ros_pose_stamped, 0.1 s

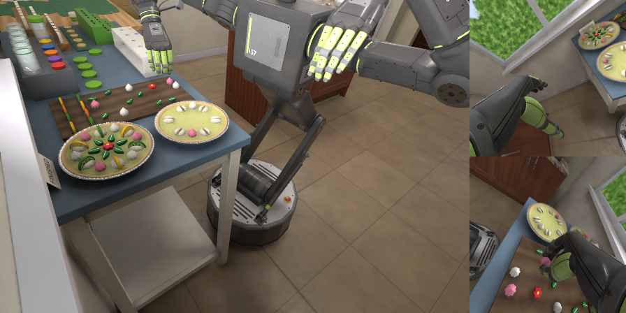R 348 -211 963, -1 1 -100, 34 94 1, 17, tips 15 30 124, 21 61 125, 4 62 125, -12 56 121, -28 58 110. L 297 307 1146, 0 0 -100, -100 0 0, 96, tips 15 12 123, 21 -106 124, 4 -106 125, -13 -107 122, -28 -104 102. Base. Camera 809 503 1339, -57 -47 -68, -69 72 8
right_pose: {position: {x: 0.3477, y: -0.2109, z: 0.9628}, orientation: {x: -0.174, y: -0.985, z: -0.005, w: 0.006}}
right_gripper: {position: 0.0170}
right_thumb: {thumb_x: 0.0152, thumb_y: 0.0295, thumb_z: 0.1244}
right_index: {index_x: 0.0207, index_y: 0.0614, index_z: 0.1251}
right_middle: {middle_x: 0.0043, middle_y: 0.0617, middle_z: 0.1252}
right_ring: {ring_x: -0.0125, ring_y: 0.0562, ring_z: 0.1213}
right_little: {little_x: -0.0279, little_y: 0.0577, little_z: 0.1096}
left_pose: {position: {x: 0.2967, y: 0.3068, z: 1.1456}, orientation: {x: 0.707, y: -0.707, z: -0.001, w: 0.001}}
left_gripper: {position: 0.0960}
left_thumb: {thumb_x: 0.0151, thumb_y: 0.0120, thumb_z: 0.1231}
left_index: {index_x: 0.0211, index_y: -0.1057, index_z: 0.1242}
left_middle: {middle_x: 0.0040, middle_y: -0.1062, middle_z: 0.1253}
left_ring: {ring_x: -0.0125, ring_y: -0.1069, ring_z: 0.1215}
left_little: {little_x: -0.0281, little_y: -0.1044, little_z: 0.1022}
base: {forward: 0.0000, left: 0.0000, turn_left: 0.000}

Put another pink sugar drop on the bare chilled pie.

right_pose: {position: {x: 0.3447, y: -0.2117, z: 0.9553}, orientation: {x: -0.174, y: -0.985, z: -0.005, w: 0.006}}
right_gripper: {position: 0.0025}
right_thumb: {thumb_x: 0.0156, thumb_y: 0.0374, thumb_z: 0.1224}
right_index: {index_x: 0.0212, index_y: 0.0578, index_z: 0.1239}
right_middle: {middle_x: 0.0038, middle_y: 0.0579, middle_z: 0.1235}
right_little: {little_x: -0.0278, little_y: 0.0577, little_z: 0.1096}
left_pose: {position: {x: 0.2961, y: 0.3068, z: 1.1460}, orientation: {x: 0.707, y: -0.707, z: 0.000, w: 0.000}}
